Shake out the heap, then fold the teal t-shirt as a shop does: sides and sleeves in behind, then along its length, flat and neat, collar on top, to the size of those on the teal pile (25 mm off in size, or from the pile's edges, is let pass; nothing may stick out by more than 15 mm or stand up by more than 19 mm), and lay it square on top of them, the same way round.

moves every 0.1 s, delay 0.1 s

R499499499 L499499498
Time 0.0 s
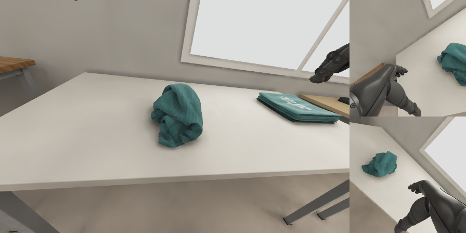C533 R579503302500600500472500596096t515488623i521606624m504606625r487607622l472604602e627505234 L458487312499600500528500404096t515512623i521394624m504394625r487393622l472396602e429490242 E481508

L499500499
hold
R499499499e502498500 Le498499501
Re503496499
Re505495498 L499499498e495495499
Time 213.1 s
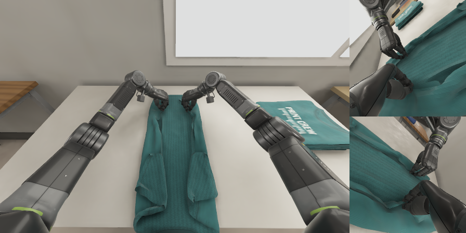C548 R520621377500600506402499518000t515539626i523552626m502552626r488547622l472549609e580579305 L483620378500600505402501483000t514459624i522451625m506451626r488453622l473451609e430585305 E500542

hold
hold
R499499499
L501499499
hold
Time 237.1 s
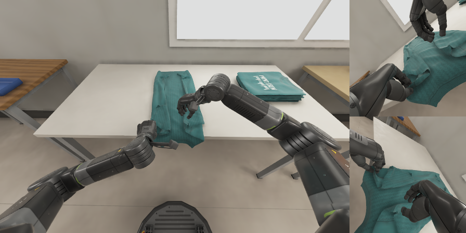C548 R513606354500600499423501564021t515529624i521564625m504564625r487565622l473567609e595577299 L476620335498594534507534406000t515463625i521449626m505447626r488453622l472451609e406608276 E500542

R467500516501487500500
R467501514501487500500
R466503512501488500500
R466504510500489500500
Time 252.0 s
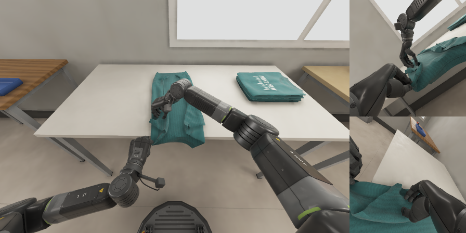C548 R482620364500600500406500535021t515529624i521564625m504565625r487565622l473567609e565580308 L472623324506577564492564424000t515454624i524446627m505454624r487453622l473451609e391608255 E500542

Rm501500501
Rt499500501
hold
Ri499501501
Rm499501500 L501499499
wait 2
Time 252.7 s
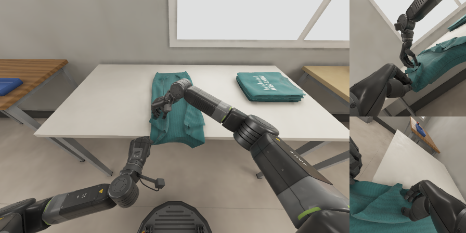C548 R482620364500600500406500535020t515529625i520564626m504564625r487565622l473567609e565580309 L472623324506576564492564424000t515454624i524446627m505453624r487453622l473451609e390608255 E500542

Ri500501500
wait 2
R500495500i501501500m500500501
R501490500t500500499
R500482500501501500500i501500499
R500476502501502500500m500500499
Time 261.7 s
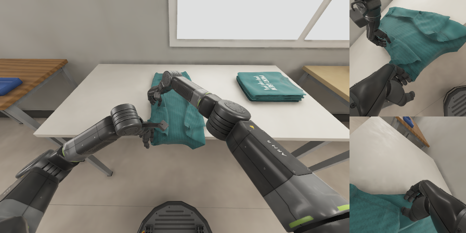C548 R474619387500600506412497548020t515529625i521564625m504565625r487565622l473567609e539566311 L472617322498597476490476403025t515473624i521433625m504433625r488432622l473431609e403596286 E500542

R509468497499502501500e517482505 L498481499501501500500e490476509
R517471496498503501500 L497482499502503500500e488476506
R525477495498504500500 L497484500503505499500e487479502
R529482494498503500500 L496486502504506499500e486483499
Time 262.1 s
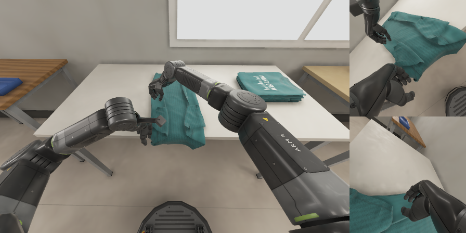C548 R478607387500600505414497551020t515529625i521564625m504565625r487565622l473567609e547559313 L471610322497598478487478403025t515473624i521433625m504433625r488432622l473431609e399587289 E500542

R531487493498503500500 L496487504505507499500e487488496
R532488494e533501499 L496487505505507499500e489491495
R532491494499502500500e531503498 L495488507505507498500
R533493493498502501500e532502497 L494489509505507498500
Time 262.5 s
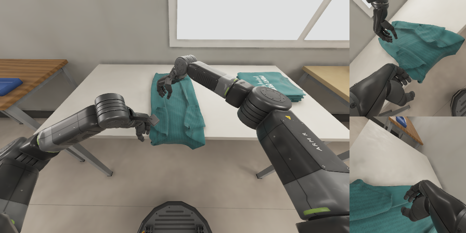C548 R490602385500600504416498554020t515529625i521564625m504565625r487565622l473567609e561557314 L469605324497599485478484404025t515473624i521433625m504433625r488432622l473431609e394581289 E500542

R534494493498502501500 L494490511505507498500
R534494494498502500500 L494491512505507499500
R533496494 L494492513505507499500
R533497494499501500500 L494493514505508499500e494501493
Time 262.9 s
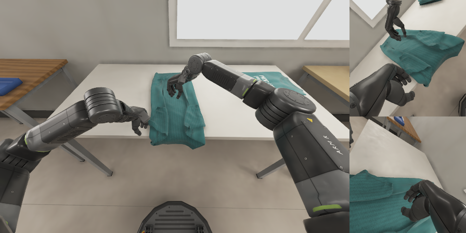C548 R502600382500600502417499556020t515529625i521564625m504565625r487565622l473567609e574557312 L467602329498600491469490405025t515473624i521433625m504433625r488432622l473431609e390579286 E500542

R534498493499501500500 L493495515505507498500e494503492
R533497493499502500500 L493496515505506498500
R527498494 L494497512504505499500
R520498496 L496498509503504499500
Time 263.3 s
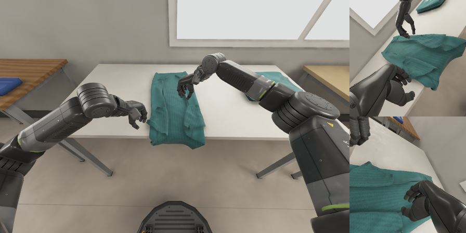C548 R516599380500600501419500558020t515529625i521564625m504565625r487565622l473567609e585558308 L463600336500600498459498409025t515473624i521433625m504433625r488432622l473431609e387579283 E500542

R512499497 L498499505
L499499502501501500500
hold
hold
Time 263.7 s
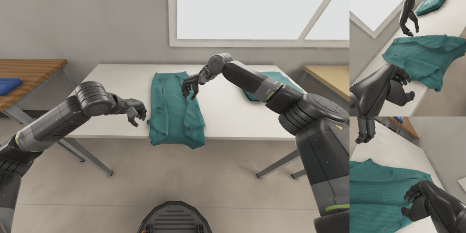C548 R520599379500600500419500558020t515529625i521564625m504565625r487565622l473567609e590558307 L463599338500600500456500410025t515473624i521433625m504433625r488432622l473431609e386579282 E500542

R501500495500499500500t500502500i500499500m500498500r500498500l500498500 L502500500500503500500t500497500i500502500m500502500r500503500l500502500
R502502491500498500500t500504499i500498499m500499500 L505502502500507500500t500496499m500501500r500505500l500505500
R505504486500496500500t500508498i500496499m500499500 L508504505500511500500t501486496i500507498m500503499l500504500
R506504482500495500500t500501500i500499500e513502493 L510505507500514500500t500499500i500501500m500501500
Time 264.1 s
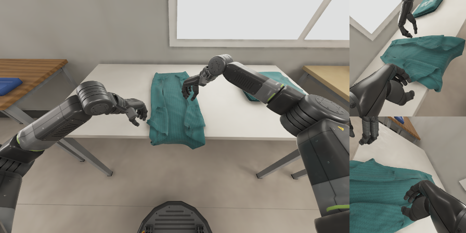C548 R521600377500600500418500557016t515532624i521562625m504564625r487563622l472565609e591559306 L464600339500600500451500413021t515470624i521435625m504434625r488436622l472434609e387579282 E500542

R506505479500494500500m500499500e515502492 L511505508501517500500t501491498i500505499m500503499
R506505479500494500500t500496501e514503492 L511504507501517499500t499505502i500499501m500501501
R506506479499494500500e513505492 L511505507500517499500t500498500i500502500m500501500
R506505480499494500500t500499500e513504492 L510505508500517500500t501490497i499506498m500504499
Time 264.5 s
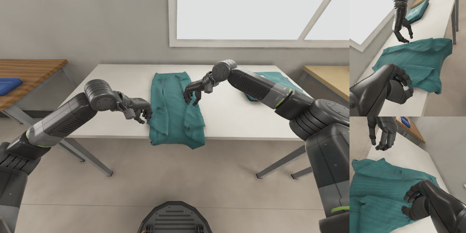C548 R523603370500600500413500550016t515532624i521562625m504563625r487563622l472565609e597560303 L468603342500600500433500426012t516465623i521439625m504437625r488437622l472435609e389580284 E500542

R506505480500494500500 L511505508500517500500t500503501i500499500m500501500
R505505480500493500500 L511505507500516500500
R505504479500493501500 L511504507501517500500
R506505479500494500500 L510505507501517500500t499504501
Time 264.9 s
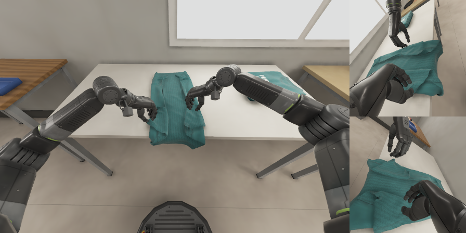C548 R525605362500600500409500542016t515531624i521562625m504563625r487563622l472565609e602561299 L472605345500600500417500444013t516467624i521438625m504438625r488437622l472435609e393581288 E500542

R506505479500494500500 L510505508500517499500
R506505480500494500500 L510505507500516499500
R504505483499495500500 L509504506500513500500
R503503488499497500500 L507503504500510500500
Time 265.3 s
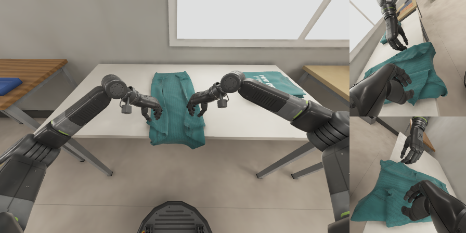C548 R527607354500600500406500534016t515531624i521562625m504563625r487563622l472565609e607563295 L476607349501600500407501464016t515469625i521438625m504438625r488437622l472435609e398582292 E500542

R501501493500498500500
R501499496500499500500
L499499499501500500500
hold
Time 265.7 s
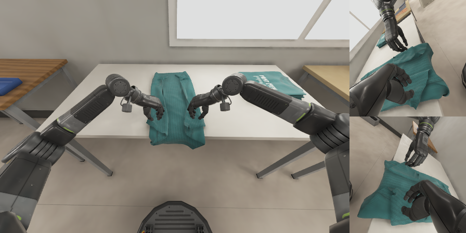C548 R528608352500600500405500532016t515531624i521562625m504563625r487563622l472565609e608564294 L477608350500600500404500470016t515469625i521438625m504438625r488437622l472435609e400582293 E500542

hold
R500503499 L500502499
R500507499 L500506499
R501512499 L499512499
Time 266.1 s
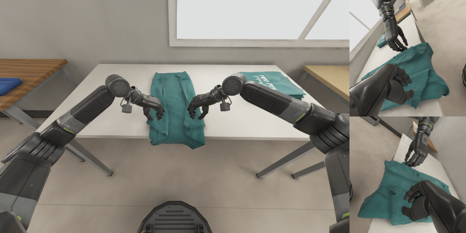C548 R528608352500600500405500532016t515531624i521562625m504563625r487563622l472565609e608564294 L477608350501600500404501470016t515469625i521438625m504438625r488437622l472435609e400582293 E500542

R501515499 L499515499
R502517498 L499517498
R502516498 L499517498
R502514498 L499514498
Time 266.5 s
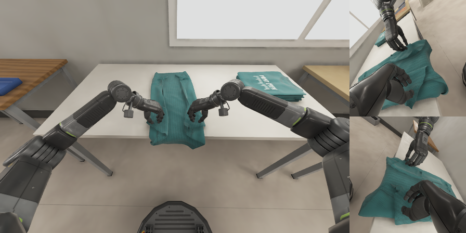C548 R528615351500600500405500532016t515531624i521562625m504563625r487563622l472565609e608567293 L477615349500600500404501470016t515469625i521438625m504438625r488437622l472435609e400585292 E500542

R500509499e500501499 L500510498
R499505499 L501504499
R497500500 L503501499
R496500499 L505500499
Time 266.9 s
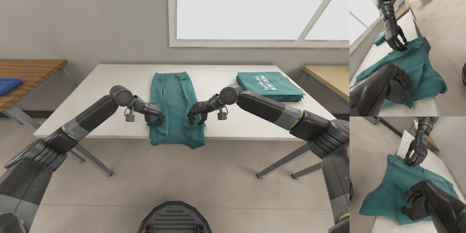C548 R528619351500600500405500532016t515531624i521562625m504563625r487563622l472565609e608568293 L477619349500600500405501470016t515469625i521438625m504438625r488437622l472435609e400587291 E500542

R495499499 L507499499
R494499500 L507498500
R493499500 L507498500
R493499500 L507499500
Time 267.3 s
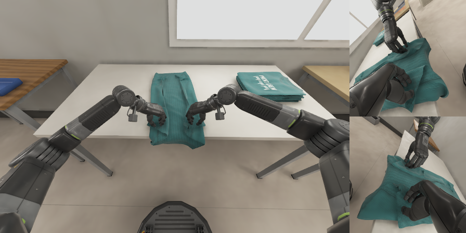C548 R526619352500600500405500532016t515531624i521562625m504563625r487563622l472565609e607568294 L479619350500600500404501470016t515469625i521438625m504438625r488437622l472435609e402587292 E500542

R494499499 L508499500
R495499499 L506499500
R496499499 L504499499
L502499499
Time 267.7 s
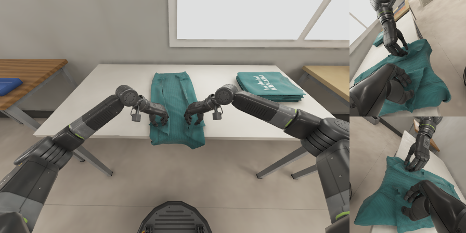C548 R524619352500600500405500532016t515531624i521562625m504563625r487563622l472565609e606569295 L482619350500600500404501470016t515469625i521438625m504438625r488437622l472435609e404588293 E500542

hold
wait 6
R500500500 L499499499
R500501500
R498501499 L500499499
